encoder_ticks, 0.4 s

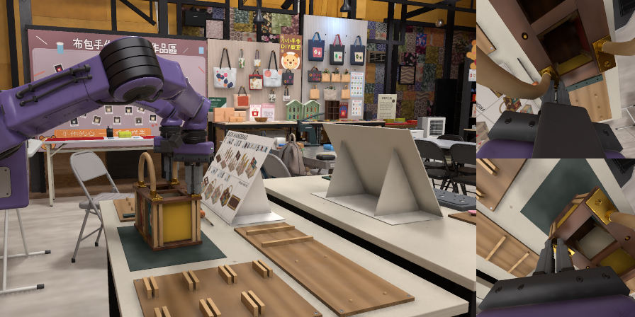R joints 119 34 62 98 -41 -91 33, 509 -133 144, 0 0 -100, -76 65 0, 10. L joints 115 24 66 91 -40 -92 -43, 514 67 144, 0 0 -100, -76 65 0, 8. Torso joints 684. Base. Camera 143 -1082 363, 46 88 -14, 89 -46 0
3396,2435,2748,3161,1585,1012,2420,10,3351,2319,2801,3085,1592,1000,1563,8,684,0,0,2048

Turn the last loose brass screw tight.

3299,2472,2872,3162,1542,919,1887,23,3441,2275,2686,3086,1660,1097,2076,23,684,0,0,2048
